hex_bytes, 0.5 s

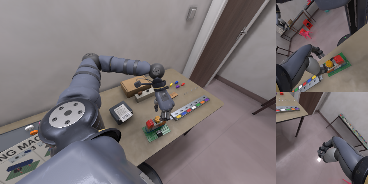R 501 335 -98, 0 100 0, 72 0 70, 0, tips 16 43 123, 24 52 125, 6 49 125, -10 42 60, -22 40 55. L 112 428 255, 0 100 0, -40 0 92, 39, tips 15 -19 125, 23 -74 125, 6 -74 125, -10 -40 66, -21 -39 59. Base. Head 46 46. Camera 600, 0 72 70, 100 0 0

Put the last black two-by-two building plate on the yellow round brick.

800800800800800800FFF8008008008008008008008008008008008008008008008008008008008008007358028F28077CD6FF80F7FA92F6DC800800800800800800800800800800800
